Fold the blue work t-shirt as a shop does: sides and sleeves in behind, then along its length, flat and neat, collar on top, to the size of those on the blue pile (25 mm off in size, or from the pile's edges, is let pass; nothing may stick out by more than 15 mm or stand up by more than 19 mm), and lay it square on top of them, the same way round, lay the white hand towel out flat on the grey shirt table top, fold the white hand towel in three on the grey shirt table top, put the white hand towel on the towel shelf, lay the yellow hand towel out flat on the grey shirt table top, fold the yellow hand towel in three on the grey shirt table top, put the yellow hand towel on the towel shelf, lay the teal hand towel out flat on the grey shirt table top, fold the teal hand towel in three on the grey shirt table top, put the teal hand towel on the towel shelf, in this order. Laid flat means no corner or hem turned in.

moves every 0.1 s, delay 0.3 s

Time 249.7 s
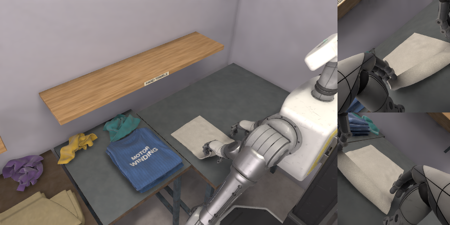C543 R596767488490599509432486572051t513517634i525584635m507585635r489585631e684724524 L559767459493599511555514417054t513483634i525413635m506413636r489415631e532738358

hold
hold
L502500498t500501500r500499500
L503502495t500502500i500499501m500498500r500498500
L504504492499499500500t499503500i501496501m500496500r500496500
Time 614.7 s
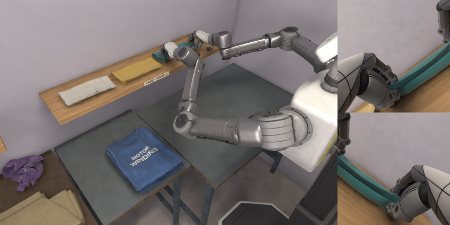C543 R535688595461584537441446560004t518545632i525564636m506565636r489558632e661657563 L501688568472584547544555428003t518454632i525435635m506434636r489441631e524701447

Rt501517493 L501501497t501485494
R501499497t501517493 Lt501485494
Rt501517493 Lt501485494
Rt501517493 Lt501485494
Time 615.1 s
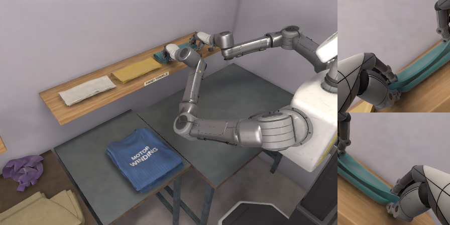C543 R537689593463586535439449561004t518544633i524564636m506565636r489558632e661656563 L503689566473585544544552427003t518454632i525435635m506434636r489441631e523701446

Rt501517493 Lt501485494
R500499499499500499500t501515494i499486495m500492497 L501499498498500498500t501487495i498512496m500508497r500499500
R501498498497500497500t500506497i499492497m500495498r500503500 L501498498494500496500t500496498i499508497m500505498r500497500
R501498497494500495500t499495500i500500499m500500499r500508500 L501497497491500495500t498508501i499500499m500500499r500493500
R501497497493500493500t498490502i500505500m500503500r500509500 L501497497490500494500t498512502i500497500m500497500r500492500
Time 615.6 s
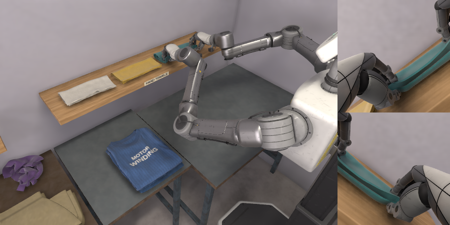C543 R537689593463586535439449561004t518544633i525564636m506565636r489558632e661656563 L503689566473586544544551427004t518454632i525435635m506434636r489441631e523701447

R502497497492500492500i500503500m501501500 L501498496491500494500t498510502i500497501m501498500r500495500
R502496496493500492500t498491501i500506500m501505500r500506500 L501498496492500495500t498510501i500494501m501495500r500494500
R503497496494500493500t499496500i500503500m500503500r500503500 L502498496493500496500t499505500i500497500r500497500
R503498495495500495500t499495500i500505500m500505500r500505500 L502498496494500497500t499509500i500494500m500494500r500495500
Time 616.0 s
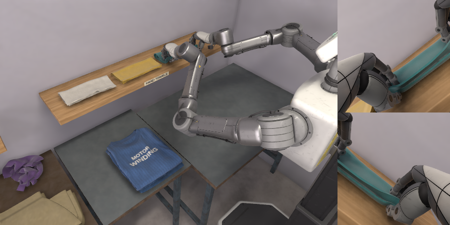C543 R537689592470591528436459565014t516536634i525566635m506567635r489566631e659650563 L503689565480592533548539421015t516464634i525433635m506433635r489433631e522695450

R503497495496500496500t500499500i500501500m500501500r500502500 L502499495495500497500t499504500i500499500m500499500r500498500
R503498495497500496500t500497500i500503500m500503500r500504500 L502499494496500497500t499507500i500497500m500497500r500496500
R503498496497500497500r500502500 L503499494497500498500
R503499496498500497500t499495500i500505500m500505500r500505500 L503498495497500499500t498509500i500494499m499494500r500494500
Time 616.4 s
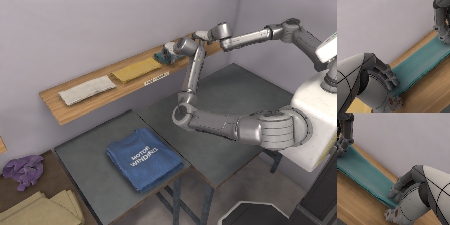C543 R539689590478595520433470568026t515530635i525571635m507572635r489571632e658646562 L504689563485596524550529418028t515471634i525427636m507427635r489428631e522692452

R503497496t500498500i500502500m500501500r500502500 L502497496498500499500t499506500i500497499m499497500r500497500
R502495497499500499500t499496500i500504500m500503500r500504500 L502495497t499506500i500495500m499495500r500495500
R502491497t499494500i500506500m500506500r500506500 L501492497t499504500i500493500m500494500r500493500
R502487496t499492500i500508500m500509500r500508500e498491499 L502488497
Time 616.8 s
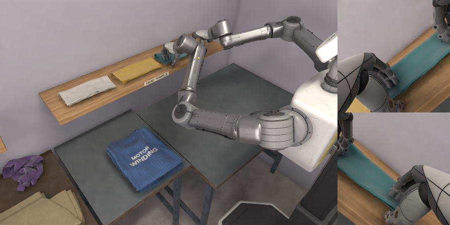C543 R540689589482597517431476568033t515526635i525575635m507576635r489576632e658644562 L505689561488597520550523417040t514479634i525423635m506422635r489422631e522691453

R504485494r500506500 L503484495t500501500i500497500
R506483493 L505480493
R506486493 L505483493
R504492496 L503490496
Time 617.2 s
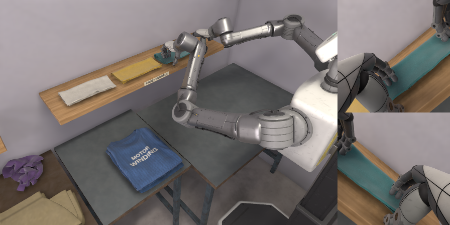C543 R541685588482597516431477569048t513519635i525583636m507583635r488583632e658640562 L506685561488597520550523417051t513483634i525416635m506416635r489416631e522688454

R501498498
hold
hold
hold
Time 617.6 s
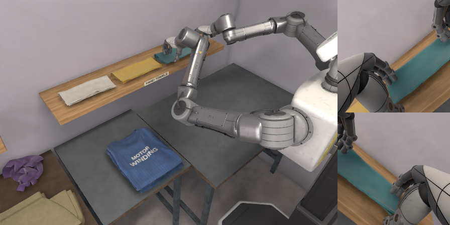C543 R543681586482597516431476569051t513518634i525584635m507585635r488585632e660638562 L507680559488597520550523417051t513483634i525416635m506416635r489415631e521687454

hold
R501498498
hold
hold
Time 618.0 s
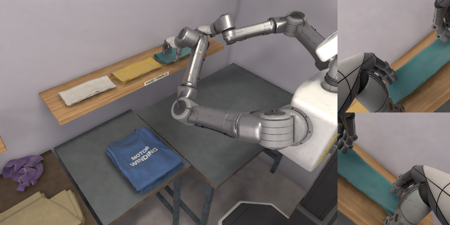C543 R542681587483597516431477569051t513518634i525584635m507585635r488585632e660638562 L507680559488597520550523417051t513483634i525416635m506416635r489415631e521687454

hold
R503497496t500498500i500502500m500501500r500501500 L503498495t500501500i500499500m500498500r500499500
R507495493t500499500i499500500m500499500r500500499 L507497490i500498500r500498500
R513492489501500501500t499496500i500503500m500503500r500503500 L511494483501500501500t499504500i500496500m500496500r500496500
R518490486502501501500t500499500i500501500m500501500r500501500 L515492477502500501500t500501500i500499500m500499500r500498500
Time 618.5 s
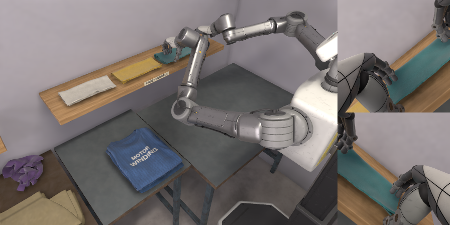C543 R543681586483597516431477569052t513517634i525585635m507585635r488585632e660638562 L507680559488597520550523417052t513483634i525416635m506415635r489415631e521687454

R521490481502500501500t499496500i500504500m500504500r500504500 L519492471502500501500t499504500i500496500m500496500r500496500
R524491477501500501500t500499500i500501500m500501500r500501500e519494501 L520493467502500501500t500501500i500499500m500499500r500499500e494513486
R527495475501500501500t499496499i500504500m500504500r500504500e522495501 L520495465502500501500t499504500i500496500m500496500r500496500
R529498476501500501500t500499499i500501500m500501500r500502500e524498501 L518498465501500501500t500501500i500499500m500499500r500499500
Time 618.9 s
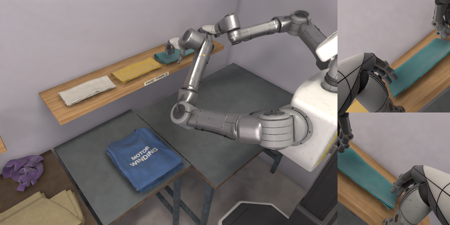C543 R549677581481596518432474568057t513515635i525587636m507587635r488588631e667637563 L513678550487597522550526417058t513486634i525412635m506412635r489411631e520692450

R528499476501500501500t499496500i500504500m500504500r500504500e523499500 L516500465501500501500t499504500i500496500m500496500r500496500
R528500477501500501500t500499500i500501500m500501500r500501500 L515502465501500501500t500501500i500499500m500499500r500499500
R528501478t499496500i500504500m500504500r500504500 L514503465t499504500i500496500m500496500r500496500
R529502479500500500500t500499500i500502500m500502500r500502500 L514503464500500500500t500501500i500499500m500499500r500499500
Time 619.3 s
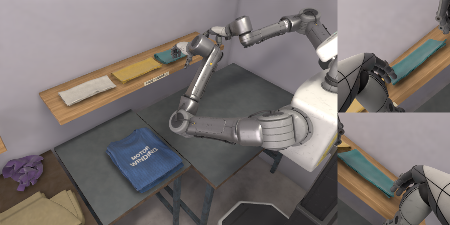C543 R560676572479596520433471568063t512511634i525590636m507590635r488591631e677635563 L520677537485595526550530418064t512489634i525409635m506409635r489408631e518698443

R531506479500500500500t499496500i500505500m500505500r500504500 L515505462500500501500t499504500i500496500m500496500r500496500
R533509480501500501500t500499500i500501500m500501500r500501500 L515505461500500501500t500501500i500499500m500499500r500499500
R533511480t499496500i500504500m500504500r500504500e525503497 L513507461500500501500t499504500i500496500m500496500r500496500
R531511480501500500500t500498500i500502500m500502500r500502500 L510509462501500500500t500502500i500499500m500499500r500499500
